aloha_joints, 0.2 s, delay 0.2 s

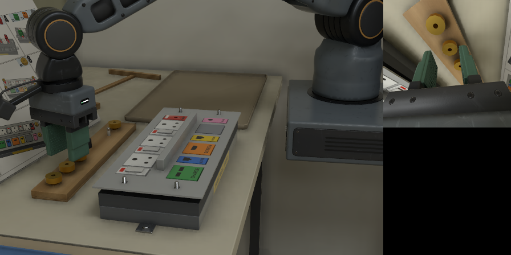R joints -39 59 54 0 67 -30, 530 387 58, -1 0 -100, 93 -36 -1, 38. Torso joints 475. Base. Camera 189 1116 381, 17 -92 -35, -98 -18 -1
[-0.686, 1.038, 0.945, 0.005, 1.169, -0.517, 0.40, 0.475, 0.000, 0.000, 0.000]

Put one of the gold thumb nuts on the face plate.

[-0.686, 1.049, 0.945, 0.006, 1.154, -0.515, 0.40, 0.475, 0.000, 0.000, 0.000]
